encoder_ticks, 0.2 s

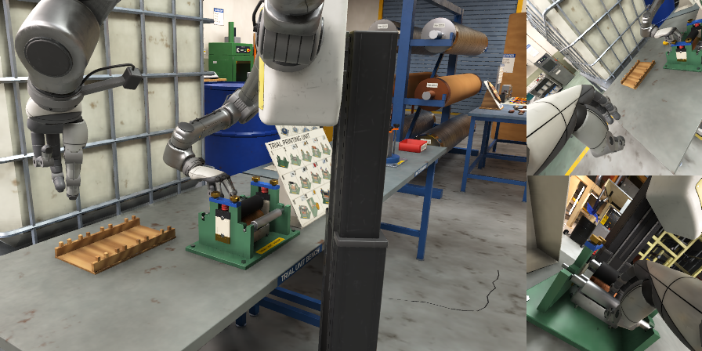R joints 19 55 -57 121 106 -82 -95, 231 -189 98, -34 22 -91, -77 49 41, 18, tips 16 32 134, 26 67 135, 7 67 135, -11 46 60. L joints 7 121 -30 127 146 -28 -62, 404 446 347, 0 0 -100, -57 82 0, 32, tips 15 -27 134, 25 -74 136, 7 -75 135, -11 -44 71. Torso joints 874. Base. Camera 110 1078 539, 1 -97 -26, -100 -1 2
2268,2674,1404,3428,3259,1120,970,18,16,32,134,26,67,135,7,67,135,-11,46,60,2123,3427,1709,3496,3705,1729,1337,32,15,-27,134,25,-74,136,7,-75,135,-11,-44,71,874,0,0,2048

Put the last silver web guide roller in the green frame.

2266,2671,1402,3421,3255,1120,964,3,15,60,123,23,53,130,6,55,130,-11,46,60,2123,3427,1709,3496,3705,1729,1337,32,15,-27,134,25,-75,135,7,-75,136,-10,-43,71,874,0,0,2048
